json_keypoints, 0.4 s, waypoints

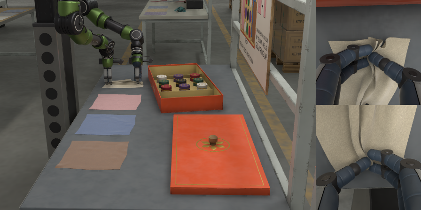R 131 75 814, 0 -1 -100, 12 -99 1, 0, tips 0 -5 141, 12 7 144, -12 6 143. L 285 96 815, 0 1 -100, 12 -99 -1, 0, tips 0 9 142, 12 -3 143, -12 -5 144. Base. Camera 672 -2089 1480, -12 93 -34, 99 12 -2
{"right": {"points": [130.4, 76.4, 934.3, 129.5, 84.7, 814.2, 131.9, 64.9, 814.4], "thumb": [0.0, -4.9, 140.8], "index": [11.5, 7.0, 143.6], "middle": [-11.5, 6.5, 143.2]}, "left": {"points": [285.4, 94.2, 935.1, 286.3, 85.9, 814.9, 283.9, 105.8, 815.2], "thumb": [0.0, 8.8, 141.7], "index": [11.5, -2.6, 143.4], "middle": [-11.5, -4.6, 143.6]}, "base": [0.0, 0.0, 0.000]}

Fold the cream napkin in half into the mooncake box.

{"right": {"points": [130.7, 75.9, 946.4, 129.7, 84.4, 826.3, 132.1, 64.5, 826.5], "thumb": [0.0, 8.3, 133.0], "index": [11.5, -6.1, 137.7], "middle": [-11.5, -5.4, 138.1]}, "left": {"points": [284.8, 95.2, 945.7, 285.6, 86.9, 825.6, 283.1, 106.8, 825.8], "thumb": [0.0, -7.1, 133.1], "index": [11.5, 10.4, 137.4], "middle": [-11.5, 7.1, 137.2]}, "base": [0.0, 0.1, 0.000]}
